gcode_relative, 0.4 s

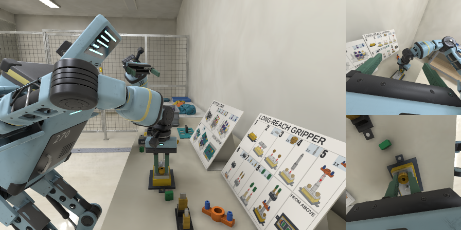R 541 -120 67, 0 -1 -100, -100 -7 0, 26. L 440 103 421, 57 -77 -28, -80 -60 3, 110. Base. Camera 632 -780 407, -8 98 -20, 100 8 1

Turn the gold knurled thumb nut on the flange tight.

T1 G91 G1 X0.1 Y-0.3 Z-0.8 A-0.1 B0.2 C-3.7 S35.8
